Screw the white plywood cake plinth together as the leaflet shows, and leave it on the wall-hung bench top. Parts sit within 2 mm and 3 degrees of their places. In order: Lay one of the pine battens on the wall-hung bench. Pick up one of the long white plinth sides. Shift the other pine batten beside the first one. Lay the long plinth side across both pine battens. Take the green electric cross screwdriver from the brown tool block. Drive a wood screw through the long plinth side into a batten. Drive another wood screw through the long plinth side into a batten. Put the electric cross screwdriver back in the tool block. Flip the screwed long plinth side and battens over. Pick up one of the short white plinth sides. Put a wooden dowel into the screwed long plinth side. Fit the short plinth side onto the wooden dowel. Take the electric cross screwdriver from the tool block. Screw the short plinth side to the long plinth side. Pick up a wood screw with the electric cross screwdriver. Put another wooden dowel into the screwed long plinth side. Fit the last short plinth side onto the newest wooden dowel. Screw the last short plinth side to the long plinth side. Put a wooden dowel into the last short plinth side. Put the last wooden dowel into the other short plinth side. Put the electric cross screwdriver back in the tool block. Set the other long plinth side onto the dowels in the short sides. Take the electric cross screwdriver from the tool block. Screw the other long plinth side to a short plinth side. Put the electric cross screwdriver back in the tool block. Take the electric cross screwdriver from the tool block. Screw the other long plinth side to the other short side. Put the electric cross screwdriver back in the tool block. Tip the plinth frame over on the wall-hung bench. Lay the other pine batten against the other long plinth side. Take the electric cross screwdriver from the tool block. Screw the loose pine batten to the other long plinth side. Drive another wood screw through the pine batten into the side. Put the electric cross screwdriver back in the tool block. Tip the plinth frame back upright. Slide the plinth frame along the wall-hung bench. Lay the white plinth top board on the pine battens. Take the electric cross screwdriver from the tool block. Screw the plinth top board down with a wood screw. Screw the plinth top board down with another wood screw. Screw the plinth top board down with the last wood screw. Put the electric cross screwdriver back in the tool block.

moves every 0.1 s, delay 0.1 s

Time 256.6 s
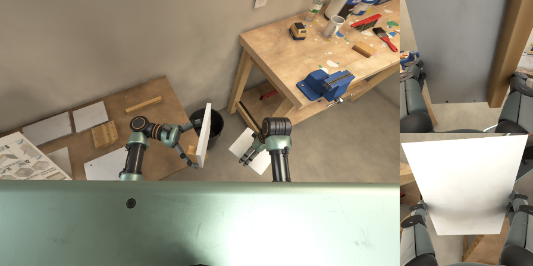C565 R561678313500600503433502426126t500419642i512581642m488581643e561628233 L502636305596495472473511404126t500582640i512419642m488419642e445628242

B500500486
B500500487
B500500490
hold
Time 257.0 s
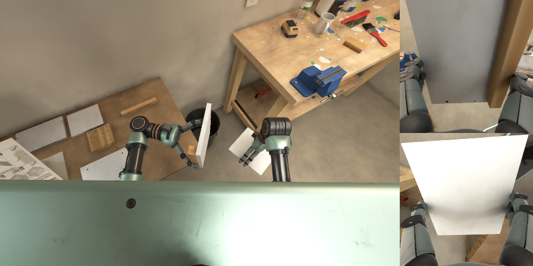C565 R561678314500600503433502426126t500419642i512581642m488581643e561628233 L502636305596495472473511404126t500582640i512419642m488419642e444628242

hold
hold
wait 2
L500499499
Lt500453510
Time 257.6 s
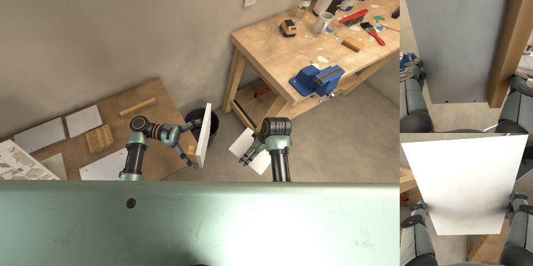C565 R561678314500600503433502426126t500419642i512581642m488581643e561628232 L502636305596495472473511404126t500582640i512419642m488419642e445628242

hold
hold
hold
Li500542509
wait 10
L496502500500499503500
L492506502500499506500
L487510503500498510500
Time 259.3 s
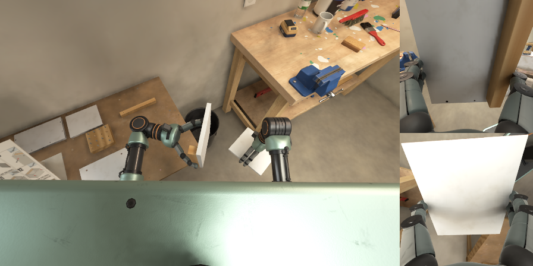C565 R561678314500600503433502426126t500419642i512581642m488581643e561628232 L501636305596496473473511404126t500582640i512418642m488418642e444628242

L484513505500498513500
Rt500543509i500469509 L481516506500497515500
L479518507500497517500
L479519507500497518500
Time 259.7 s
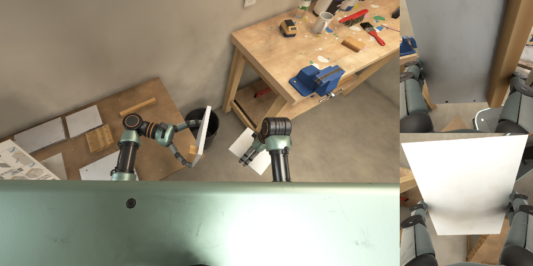C565 R561678314500600503433502426126t500419642i512581642m488581643e561628232 L495643308596514476475506403126t500582640i512418642m488418642e438628243

L479519508500496519500
L479519508501496518500
L479519507500497518500
L479519507500497518500
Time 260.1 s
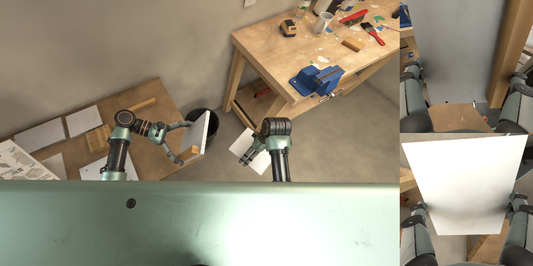C565 R561678314500600503433502426126t500419642i512581642m488581643e561628232 L486652312590539481479500402126t500582640i512418642m488418642e432628243

L479519508500496518500
L479520508500496518500
L480520507500497519500
L480519507500497519500
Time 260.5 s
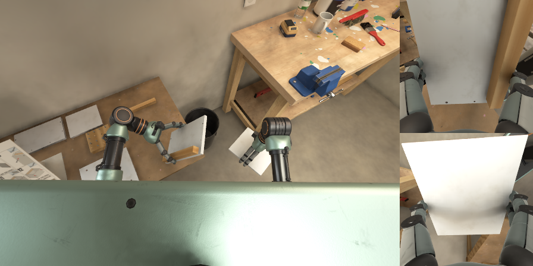C565 R561678314500600503433502426126t500419642i512581642m488581643e561628232 L476662316578561485485495401126t500582640i512418642m488418642e430627245

L480519508501497518500
L480519508501497518500
L480520508500496518500
L480519507500496518500t500453510m500543510
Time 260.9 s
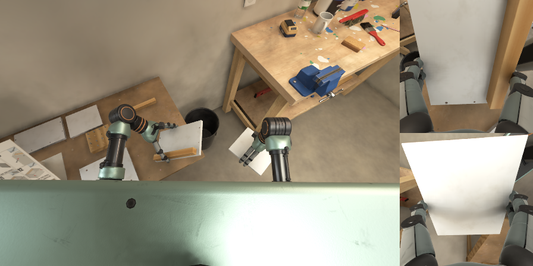C565 R561678313500600503433502426126t500419642i512581642m488581643e561628232 L467672319558580489491492401126t500582640i512418642m488418642e432627246

L480520508500497519500
L480520508500497519500
L480520508500497518500
L481519507501496517500
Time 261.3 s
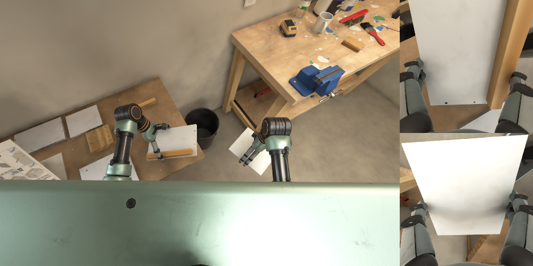C565 R561678313500600503433502426126t500419642i512581642m488581643e561628232 L458681323535593491499490400126t500582640i512418642m488418642e437627249

L482518507501497517500
L484517506500497515500
L487517506500498512500
L491520503500499508500
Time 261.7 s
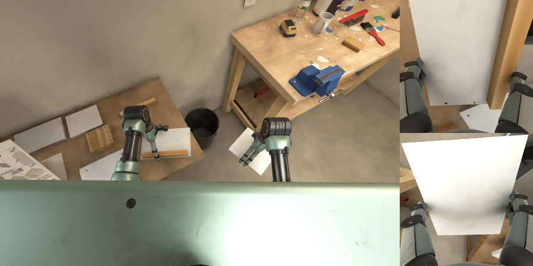C565 R561678313500600503433502426126t500419642i512581642m488581643e561628232 L450690327512599492506491401126t500582640i512418642m488418642e442627252

L495523501501499505500
L499521500
L500516499m500544509
L500511499
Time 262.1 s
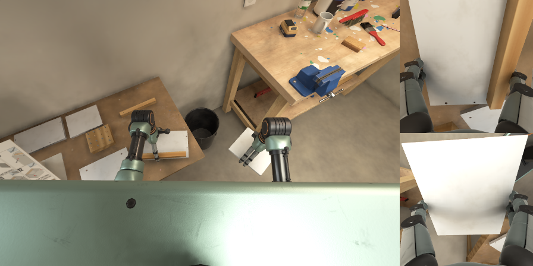C565 R561678313500600503433502426126t500419642i512581642m488581643e561628232 L447700328504600492508492401126t500582640i512418642m488418642e443627254

L500507499
hold
L500500499
L500500499499500500500
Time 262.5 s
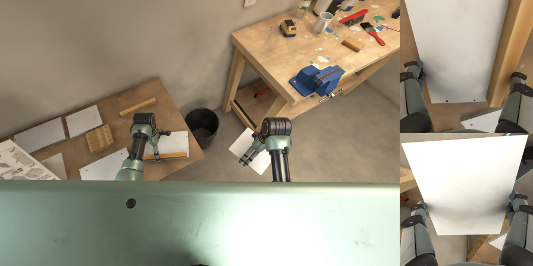C565 R561678313500600503433502426126t500419642i512581642m488581643e561628232 L447703328504600493508493401126t500582640i512418642m488418642e443627254

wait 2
Li500543509
hold
Lt500458510i500538510m500540510
Lt500482507i500517507m500517507
Lt500501500i500499500m500499500
Lt500502499i500499499m500499499
Lt500503498i500498498m500498498
Lt500503497i500497497m500497497
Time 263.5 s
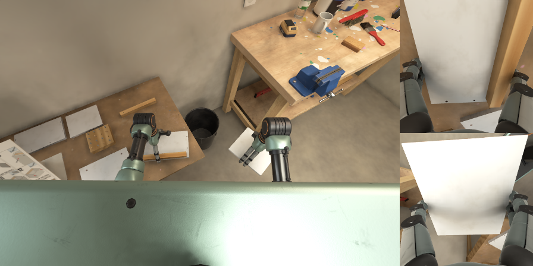C565 R561678314500600503433502426126t500419642i512581642m488581643e561628232 L447704328504600493508492401126t500585639i512415641m488415640e443627255

Lt500509493i500492493m500491493
Lt500508495i500493495m500490494
Lt500505498i500496498m500495497
Lt500500501i500499500m500501500
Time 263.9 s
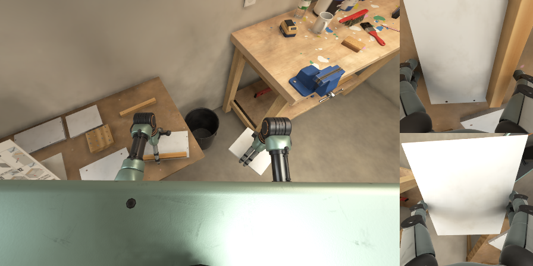C565 R561678314500600503433502426126t500419642i512581642m488581643e561628232 L447704328504600492508492401126t500593633i512409635m488407634e443627255

hold
Lm500502501
hold
hold
hold
L499499499
L499499500
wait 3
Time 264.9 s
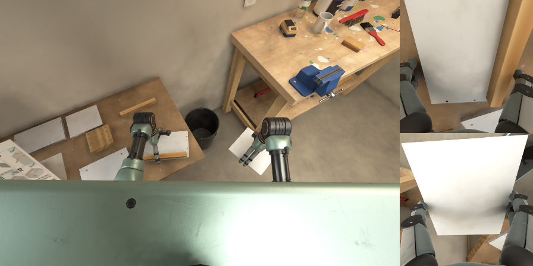C565 R561678313500600503433502426126t500419642i512581642m488581643e561628232 L447704328504600492508492401126t500592635i512409635m488409635e443627255

L500494499
L500487499
L500480499
L500476499
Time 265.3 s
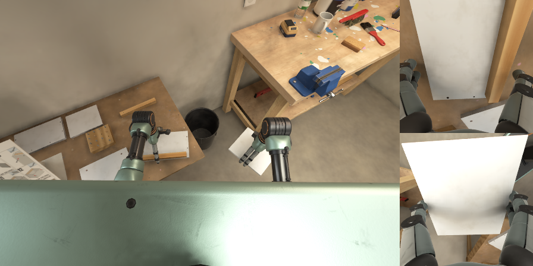C565 R561678313500600503433502426126t500419642i512581642m488581643e561628232 L447700328504600492508492401126t500592635i512409635m488409635e443627255

Rt500542509m500470509 L500477499
L500481498
L500486499
L500490499
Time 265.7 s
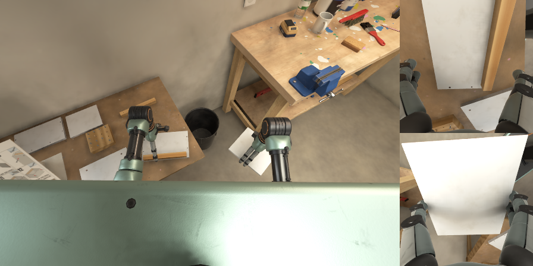C565 R561678314500600503433502426126t500419642i512581642m488581643e561628232 L447691328504600492508492401126t500592635i512409635m488409635e443627253

hold
L500498499
hold
hold
L492497501500500499500t500491507i500510507m500508506
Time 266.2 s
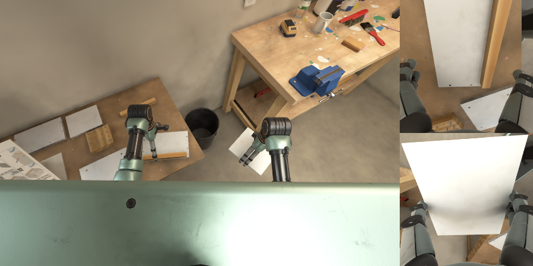C565 R561678314500600503433502426126t500419642i512581642m488581643e561628232 L447690328504600492508492401126t500592635i512409635m488409635e443627253

L482495503501501498500t500487509i500514509m500511508
L472494506502502498500t500486509i500513509m500512508
L464494509502504499500t500486506i500513506m500512507
L457495510502503500500t500489503i500513503m500512504
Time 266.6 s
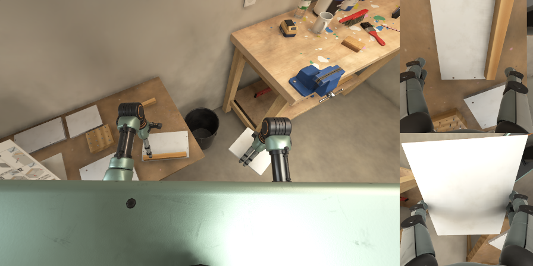C565 R561678314500600503433502426126t500419642i512581642m488581643e561628232 L438688330506600494506493400126t500579643i512421644m488420643e436627254

L452495508502502502500t500492501i500513502m500511503
L449495505501499504500t500497500i500511500m500510501
L449495502500496505500t500499500i500513500m500513500
L450496499499493505500t500498500i500512500m500512500
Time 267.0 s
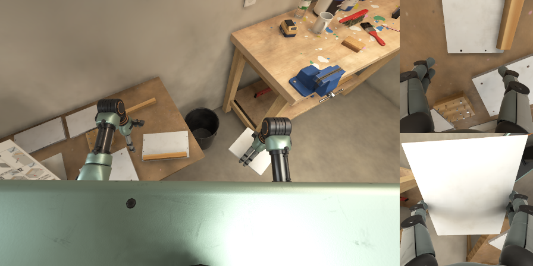C565 R561678313500600503433502426126t500419642i512581642m488581643e561628232 L418686334502600495505495400118t500570645i512437646m488433647e421624257

L450497497500491506500t500490500i500513500m500512500
L452499495501491506500t500489500i500513500m500512500
L455500494501491505500t500489500i500512500m500512500
L460501494502492504500t500491500i500512500m500512500
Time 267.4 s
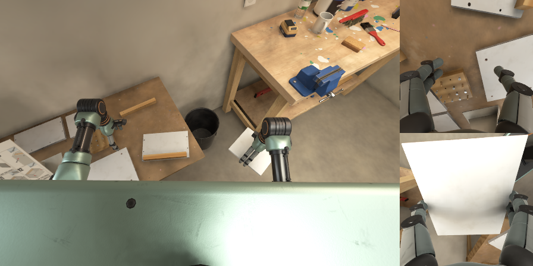C565 R561678313500600503433502426126t500419642i512581642m488581643e561628232 L397686332495600495518496402093t500560646i512452646m488449647e408620257

L465501494503494504500t500492500i500512500m500512500
L469502494504495503500t500491500i500512500m500512500
L474502495504497502500t500490500i500512500m500512500
L478502495504498502500t500489500i500512500m500512500
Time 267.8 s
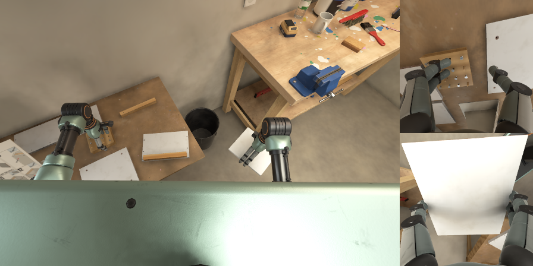C565 R561678313500600503433502426126t500419642i512581642m488581643e561628232 L382687331491600498527501404069t500550646i512466646m488463647e400615254

L483501496504498502500t500490500i500512500m500512500
L489501497503499501500t500490500i500512500m500512500
L493500499502500501500t500488500i500506500m500512500
L497500499t500488500i500505500m500505500
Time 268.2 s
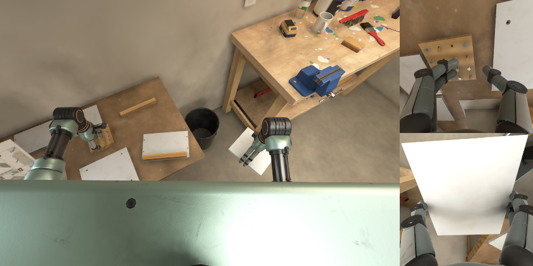C565 R561678314500600503433502426126t500419642i512581642m488581643e561628232 L375688330489599503529506404043t500538646i512479647m488476647e395613252

Lt500488500i500504500m500505500
Lt500487500i500503500m500504500
Lt500496500i500501500m500502500
Lt500489496i500510497m500511497
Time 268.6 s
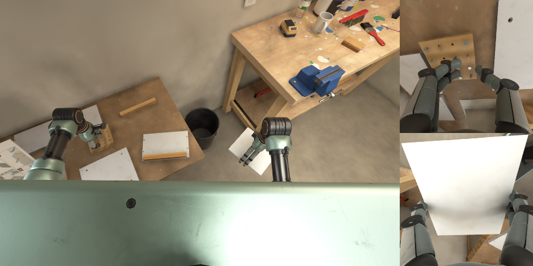C565 R561678314500600503433502426126t500419642i512581642m488581643e561628232 L374688330488599503528506404023t500523646i512483647m488483647e395613251

Lt500496500i500501500m500501500
Lt500489497i500507498m500507498
Lt500480491i500513494m500513494
Lt500499500i500499500m500499500
